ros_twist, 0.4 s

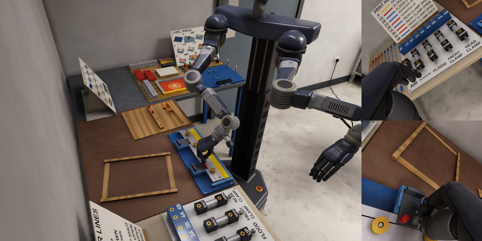R 502 81 73, 0 0 -100, 78 -63 0, 0, tips 16 57 117, 23 46 123, 5 40 118, -10 43 57, -22 42 51. L 401 560 273, 0 0 -100, -92 38 0, 96, tips 15 12 123, 21 -106 124, 4 -106 125, -13 -107 122, -28 -104 102. Base. Camera 1257 632 1014, -58 -55 -60, -68 73 -1

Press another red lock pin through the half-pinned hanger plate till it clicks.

right_twist: {linear: {x: 0.002, y: -0.003, z: 0.036}, angular: {x: 0.00, y: 0.00, z: 0.00}}
right_gripper: {position: 0.000}
right_thumb: {thumb_x: -0.002, thumb_y: -0.004, thumb_z: 0.010}
right_index: {index_x: 0.000, index_y: 0.002, index_z: 0.003}
right_middle: {middle_x: 0.003, middle_y: -0.001, middle_z: -0.002}
right_ring: {ring_x: 0.000, ring_y: 0.000, ring_z: -0.002}
right_little: {little_x: -0.002, little_y: 0.001, little_z: -0.003}
left_twist: {linear: {x: 0.000, y: 0.000, z: 0.000}, angular: {x: 0.00, y: 0.00, z: 0.00}}
left_gripper: {position: 0.096}
left_thumb: {thumb_x: 0.000, thumb_y: 0.000, thumb_z: 0.000}
left_index: {index_x: 0.000, index_y: 0.000, index_z: 0.000}
left_middle: {middle_x: 0.000, middle_y: 0.000, middle_z: 0.000}
left_ring: {ring_x: 0.000, ring_y: 0.000, ring_z: 0.000}
left_little: {little_x: 0.000, little_y: 0.000, little_z: 0.000}
cmd_vel: {linear: {x: 0.000, y: 0.000}, angular: {z: 0.000}}
